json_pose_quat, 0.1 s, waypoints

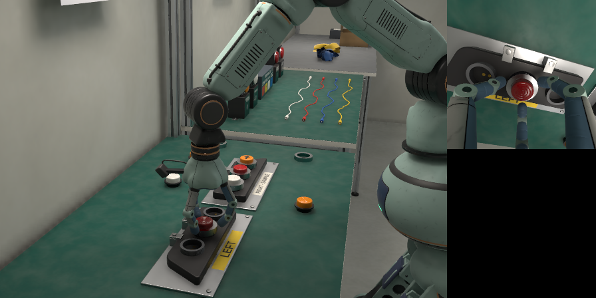R 448 314 855, 0 0 -100, -26 -97 0, 58, tips 0 -38 146, 33 20 147, -29 18 146. Base. Camera 160 1222 1368, 25 -91 -34, -96 -27 1
{"arm": {"position": [0.448, 0.314, 0.855], "rotation": [0.001, 0.991, -0.131, 0.000], "gripper": 0.058, "thumb": [0.000, -0.038, 0.146], "index": [0.033, 0.020, 0.147], "middle": [-0.029, 0.018, 0.146]}, "base": [0.000, 0.000, 0.000]}

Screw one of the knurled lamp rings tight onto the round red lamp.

{"arm": {"position": [0.448, 0.314, 0.856], "rotation": [-0.001, 0.979, 0.203, -0.003], "gripper": 0.062, "thumb": [0.000, -0.039, 0.146], "index": [0.034, 0.020, 0.146], "middle": [-0.034, 0.020, 0.146]}}
